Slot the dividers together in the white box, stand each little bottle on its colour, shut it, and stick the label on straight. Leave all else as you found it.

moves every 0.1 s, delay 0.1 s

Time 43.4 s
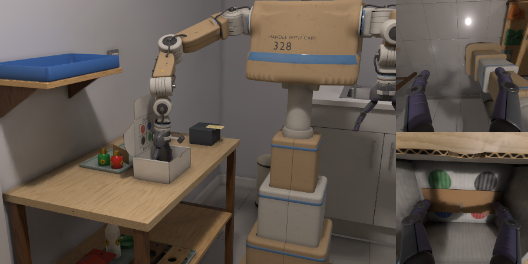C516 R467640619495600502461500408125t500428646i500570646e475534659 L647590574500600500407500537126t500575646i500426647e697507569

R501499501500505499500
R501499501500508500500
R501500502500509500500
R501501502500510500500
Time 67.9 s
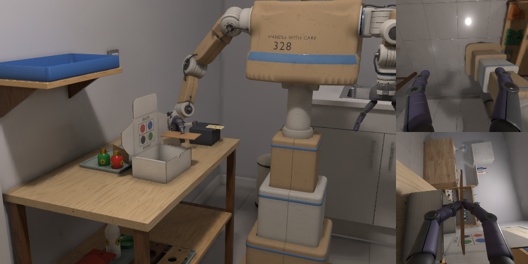C516 R486612642518498402483401499000t500493645i500507646e498558725 L647590574500600500407500537126t500575646i500426647e697507569

R505490493500510486500
R502492491501510486500
R500494489502510486500
R498495488502511486500
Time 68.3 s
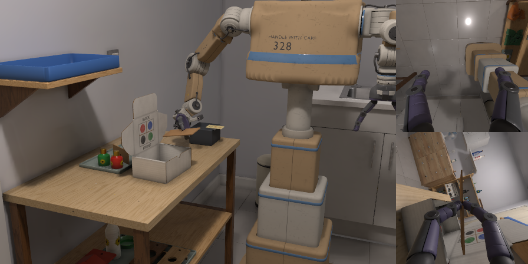C516 R487608638503497400462407502000t500493645i500507646e501557730 L647590574500600500407500537126t500575646i500426647e697507569

R497497488502511486500e505502501
R496498488502511486500e503502500
R495498487502511487500
R494498486503511487500
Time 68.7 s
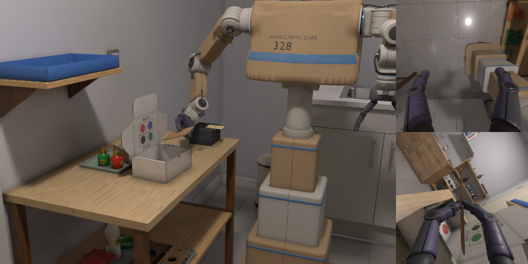C516 R485608632486501401444417507000t500493645i500507646e503557731 L647590574500600500407500537126t500575646i500426647e697507569

R493498487504511487500
R493498487504511486500
R493499488505511486500
R493499489505510487500
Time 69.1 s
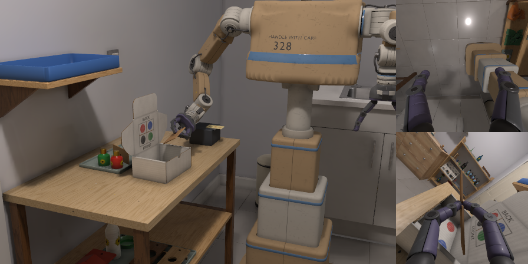C516 R481608626470511405430430514000t500493645i500507646e504558731 L647590574500600500407500537126t500575646i500426647e697507569

R493499490505510487500
R493500491505510486500
R494500492505510486500
R494500493506510487500
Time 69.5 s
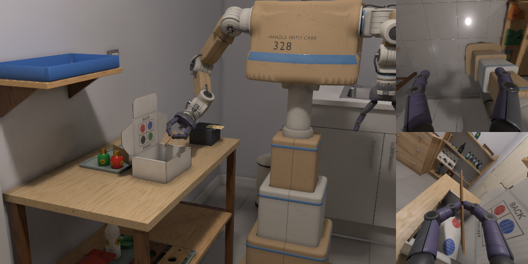C516 R477609622460525412419445521000t500493645i500507646e505559730 L647590574500600500407500537126t500575646i500426647e697507569

R493500494506509487500
R494500495506509486500
R494499496506509486500
R493499497506509486500
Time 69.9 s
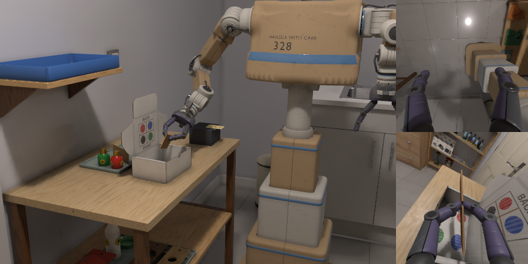C516 R474610619455542421413460529000t500493645i500507646e504560728 L647590574500600500407500537126t500575646i500426647e697507569

R493499499506509485500
R494498500506509485500
R495498501506508486500
R495498502506508486500
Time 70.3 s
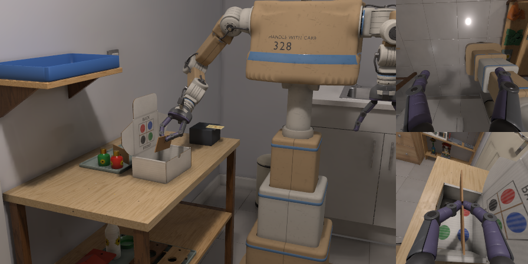C516 R471610618456558432410477538000t500493645i500507646e499559724 L647590574500600500407500537126t500575646i500426647e697507569

R495497503505508486500
R495497504505508487500
R497498504504506490500e482488490
R498498503503504493500
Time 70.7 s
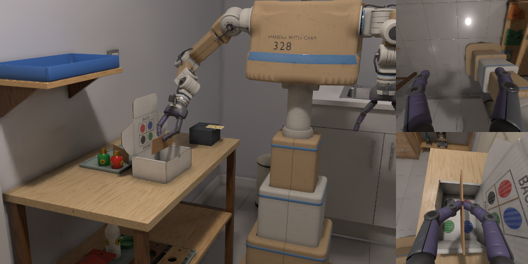C516 R469610620461571441412491547000t500493645i500507646e490554721 L647590574500600500407500537126t500575646i500426647e697507569

hold
hold
hold
R502503502t500514493i500477487
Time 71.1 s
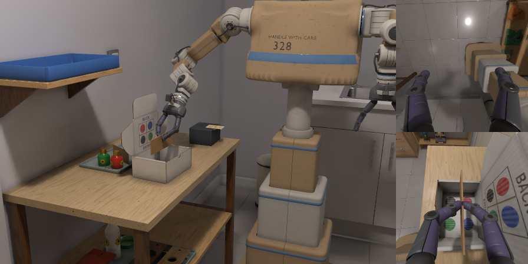C516 R468610620463574444413494549000t500493645i500507646e487551719 L647590574500600500407500537126t500575646i500426647e697507569

R503508502t500512494i500480489
R502515502t500511495i500482491
R502519502t500510496i500484492
R502522502t500509496i500485492
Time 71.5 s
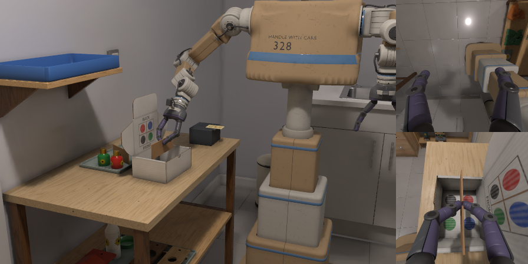C516 R469615621463574444413494549000t500493645i500507646e489554719 L647590574500600500407500537126t500575646i500426647e697507569

R501523501i500485493
R501523500t500509496i500486493
R501521501
R501518501t500508496i500487493
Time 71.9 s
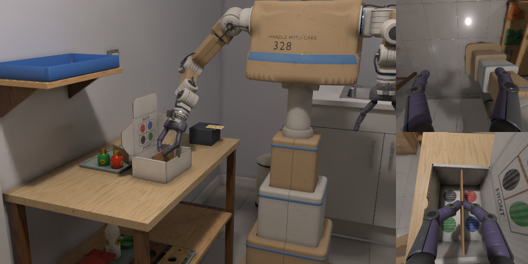C516 R469626621463574444413494549000t500493646i500507647e494559718 L647590574500600500407500537126t500575646i500426647e697507569

R501512501e502505496
R501506501i500487494e500501497
hold
hold
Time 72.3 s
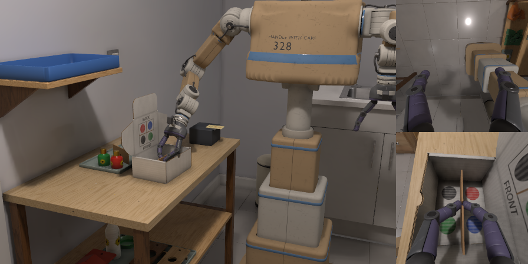C516 R469631621463574444413494549000t500493645i500507646e496562717 L647590574500600500407500537126t500575646i500426647e697507569

hold
R500499500499500499500
R499500500
R498500500499500500500
R499500500
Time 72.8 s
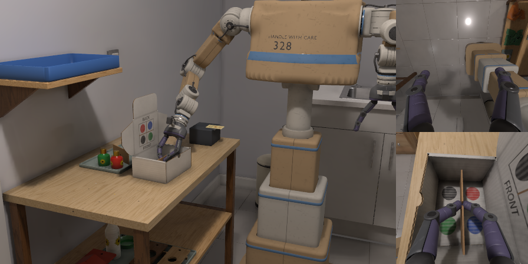C516 R469631620464574443413496549000t500493645i500507646e496561717 L647590574500600500407500537126t500575646i500426647e697507569

R501500501
R501500501
hold
Rt500506498i500490496
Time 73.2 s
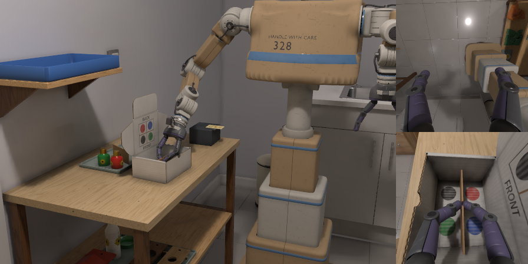C516 R469632620464573443413496549000t500493645i500507646e496562716 L647590574500600500407500537126t500575646i500426647e697507569

Rt500502499i500497498
Rt500499500i500501500
Rt500497500i500503500
Rt500496500i500504500
hold
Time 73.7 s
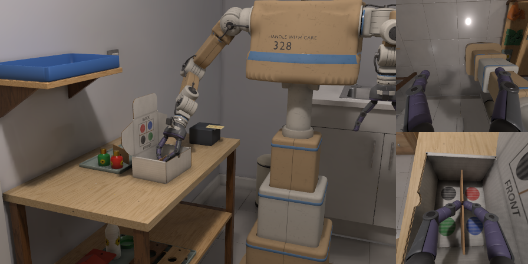C516 R469632620464573443413496549003t500490646i500510647e496562716 L647590574500600500407500537126t500575646i500426647e697507569

Rt500498500
Rt500498500
Ri500501500
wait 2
R501496501t500496500i500504500
R501492501t500494500i500506500
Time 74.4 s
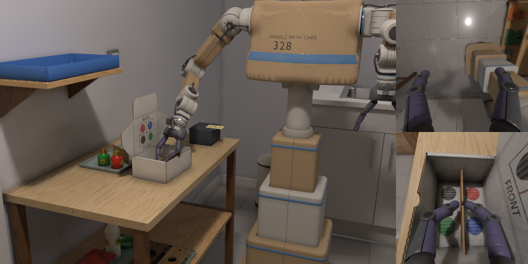C516 R469632620464573443413496549010t500487646i500513647e496562716 L647590574500600500407500537126t500575646i500426647e697507569

R501487500t500494500i500506500
R500482500
R500480501
R501481502i500501500
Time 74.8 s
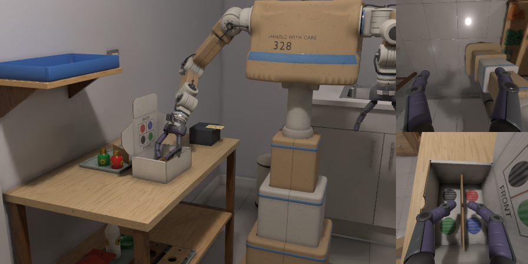C516 R469627620464573443413496549022t500480646i500519647e494560718 L647590574500600500407500537126t500575646i500426647e697507569

R504485507502499501500
R509490515505499502500
R515490526508499503500e494487512
R520488535511499504500e493483515
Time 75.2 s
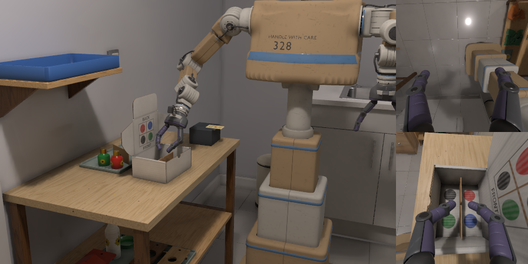C516 R470621624463575445413493548024t500480646i500520647e492556721 L647590574500600500407500537126t500575646i500426647e697507569

R522488540514499505500e495483514
R521490542516499505500
R518494542516498504500
R516497540516498504500e512500514
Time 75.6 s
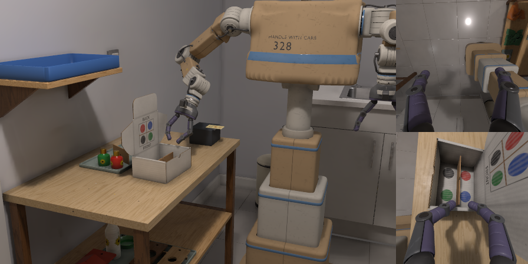C516 R479616640459582460413478544024t500480646i500520647e490548728 L647590574500600500407500537126t500575646i500426647e697507569

R510498536515498504500e549525523
R503498534514498504500e563532523
R498498533514498504500e548519515
R489495531514497505500e535509510
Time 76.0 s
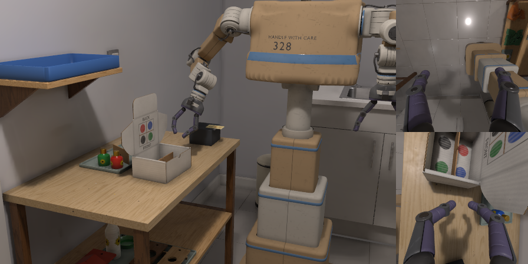C516 R483615657455587477413464534024t500480646i500520647e506554736 L647590574500600500407500537126t500575646i500426647e697507569

R477491531515496507500e528506508
R468487526514496508500
R460483521514495509500
R455482515512494508500
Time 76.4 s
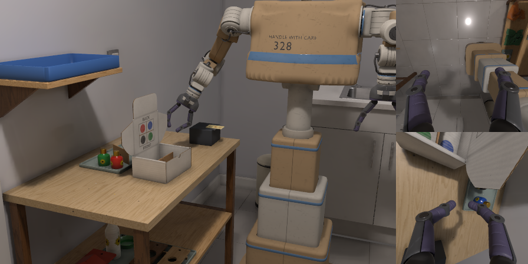C516 R474612670449585493415451520024t500480646i500520647e520557740 L648590574500600500407500537126t500575646i500426647e697507569

R450482511512493507500
R451486507511493504500
R452490503510492502500
R459497496508490498500
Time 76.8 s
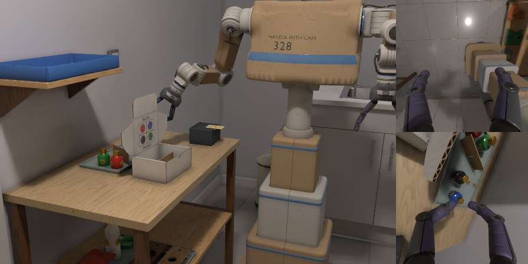C516 R454606675442582502418442501024t500480646i500520647e528570727 L648590574500600500407500537126t500575646i500426647e697507569

R464503490507488495500
R468509485506487493500
R471512482506486492500
R475513479505485492500
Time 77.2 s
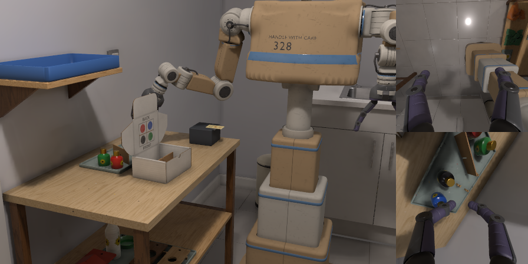C516 R439609671449586502416450481024t500480646i500520647e525579703 L647590574500600500407500537126t500575646i500426647e697507569

R480513477504485492500
R484515473505485493500
R487517472505485494500
R489516473504485494500
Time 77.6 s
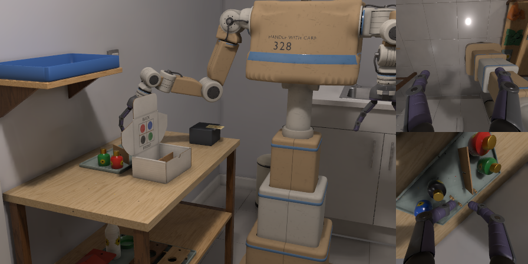C516 R429616661460592498417463458024t500480646i500520647e512577690 L647590574500600500407500537126t500575646i500426647e697507569

R490514474503486495500
R493510480502489496500
R496506488501493497500
R499502495
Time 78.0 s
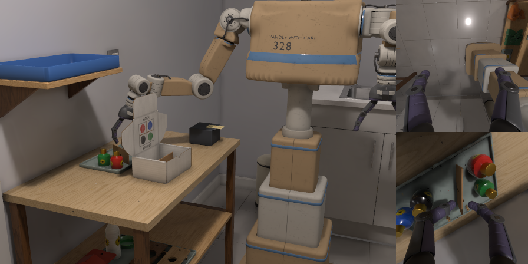C516 R425623650468595497425473440024t500480646i500520647e503573683 L647590574500600500407500537126t500575646i500426647e697507569

hold
hold
hold
R501502501
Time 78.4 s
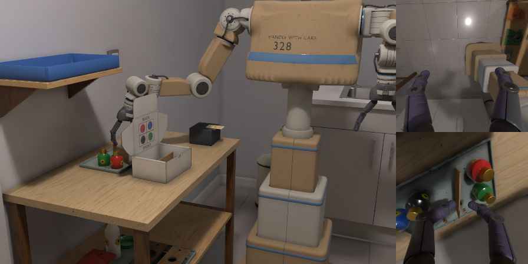C516 R424624648470595496426474438024t500480646i500520647e502572682 L647590574500600500407500537126t500575646i500426647e697507569

R501507501501500501500
R501512501
R500513501
R501512501
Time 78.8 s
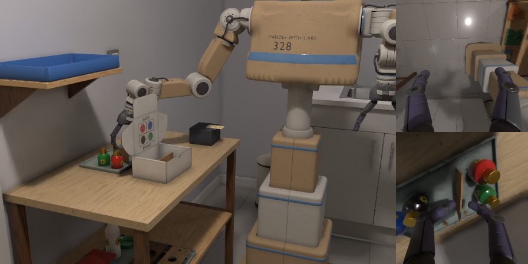C516 R424628648469595497426474438024t500480646i500520647e502572683 L647590574500600500407500537126t500575646i500426647e697507569

R501508501
R501503501
hold
hold
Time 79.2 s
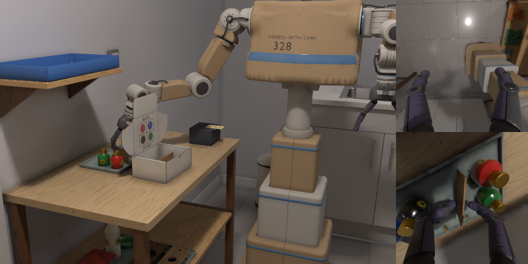C516 R424632648469595497426474438024t500480646i500520647e501572683 L647590574500600500407500537126t500575646i500426647e697507569

Rt500504500i500495500
hold
Rt500504501i500495500
Rt500504501i500494500
Rt500505500i500494500
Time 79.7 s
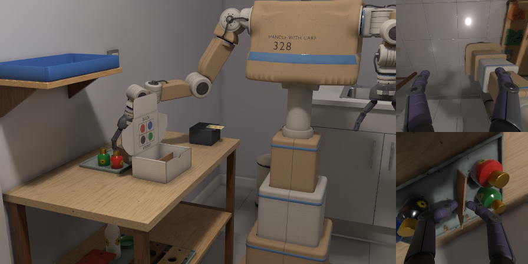C516 R424632648469595497426474438015t500484646i500515647e501572683 L647590574500600500407500537126t500575646i500426647e697507569

Rt500506500i500494500
Rt500506500i500494500
Rt500506500i500494500
R501497501t500502499i500498499
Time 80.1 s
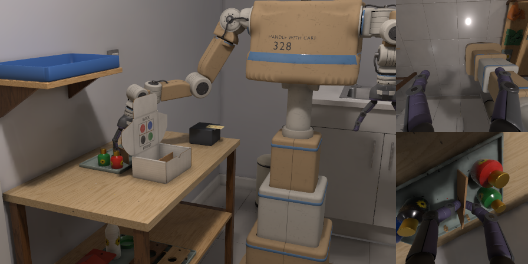C516 R424632648469595497426474438002t500490647i500509647e501572683 L647590574500600500407500537126t500575646i500426647e697507569

R501491501t500508495i500486493
R501485501t500516491i500476485
R501482500t500521488i500470481
R501482500t500519489i500471482
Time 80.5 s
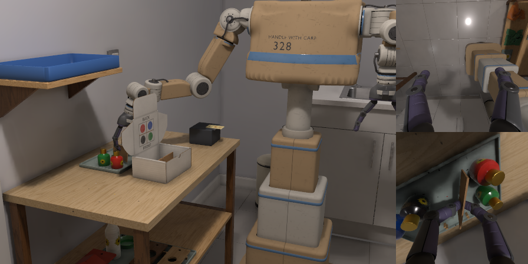C516 R424629648469595497426474438000t500492645i500507646e502572683 L647590574500600500407500537126t500575646i500426647e697507569

R501489501t500519489
hold
R500498501t500519490
hold
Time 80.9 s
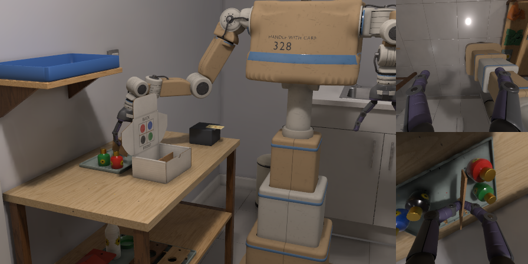C516 R424624648469595497426474438000t500493645i500506646e502572683 L647590574500600500407500537126t500575646i500426647e697507569

hold
hold
R502493507500500502500
R502488515501500505500
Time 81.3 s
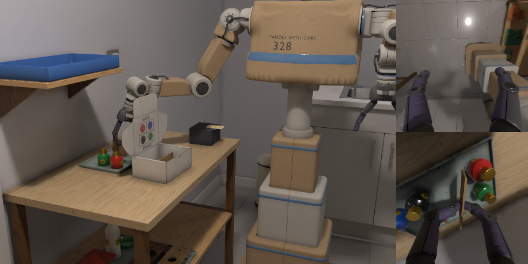C516 R424624648469595497426474438000t500493645i500506646e502572682 L647590574500600500407500537126t500575646i500426647e697507569

R503481526502500508500
R504474536503501510500
R507473541504501512500
R509473544505500513500
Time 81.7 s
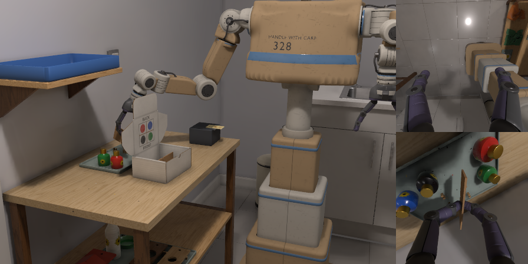C516 R425615661456590500430466437000t500493645i500506646e508575690 L647590574500600500407500537126t500575646i500426647e697507569

R515476544506500512500
R522480544507499512500
R530488538507498509500
R536494532506497506500
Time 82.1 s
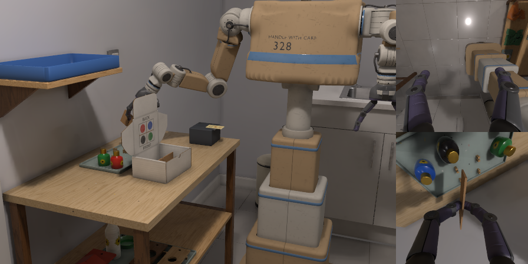C516 R433606680441580508437460433000t500493645i500506646e520576709 L647590574500600500407500537126t500575646i500426647e697507569

R543501522504496502500
R547506511503495499500
R549510501502495495500
R549514493500495492500e518492512
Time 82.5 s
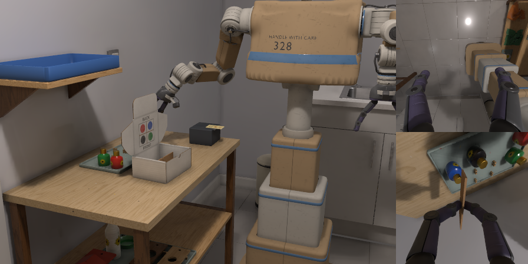C516 R452606688438578509443463426000t500493645i500506646e529565734 L648590574500600500407500537126t500575646i500426647e697507569

R547514484499495490500e523507494
R545513477499495489500
R542511470498495488500
R538507465498495488500
